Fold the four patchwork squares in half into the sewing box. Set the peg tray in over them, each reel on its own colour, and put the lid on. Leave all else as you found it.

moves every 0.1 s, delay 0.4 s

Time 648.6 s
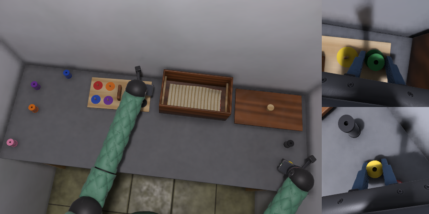C572 R643819286521591536586500449027e555778166 L481818377508591542598500481044e434766235

R500480499 L498485497
R498472499 L498480497
R496466500 L498475496
R487466503500499500500 L497472495
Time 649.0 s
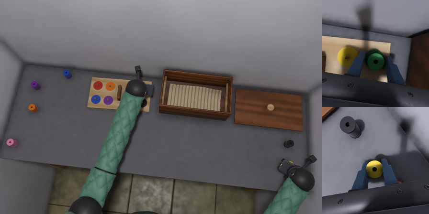C572 R643818286521591536586500449028e556778165 L481816377508591542598500481044e434766235

R476471506500498500500 L494472493500499500500
R462481509500496500500 L487476491500498500500
R454490511500495500500e479503505 L480482488500496500500
R450496513500495500500 L471488484500494500500
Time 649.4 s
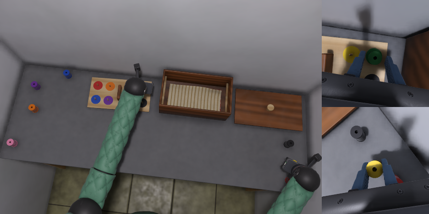C572 R642806286521591536586500449028e557778166 L480808376508591542598500481044e434766234

R448497514501495500500 L465493482500493500500
R448498513500495500500 L461496481500492500500
R448499513500495500500 L460498479500491500500
R449498513500495500500 L459499479500491501500
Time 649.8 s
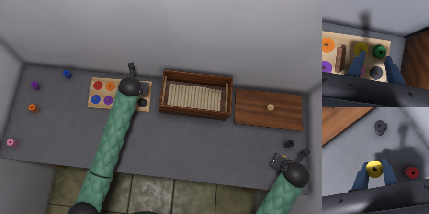C572 R626800291519591537589500454028e551779166 L474799372506590542599500485044e432768230

R449499513500495500500 L459499480500491501500
R449498513501495500500 L459499480500492500500
R447498514501494501500 L458499479500491500500
R448498513500494501500 L457499479500491500500
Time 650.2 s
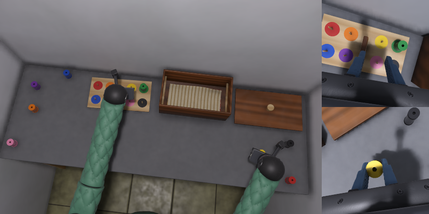C572 R604799296517591538592500460028e541780166 L458798363501591542600500497044e427772221

R447498513500495500500e475499509 L459498479500491500500
R448498513500495500500 L459498479500491500500
R448498513500495500500 L459499479500491500500
R449498513500495500500e502501503 L459499479500492501500
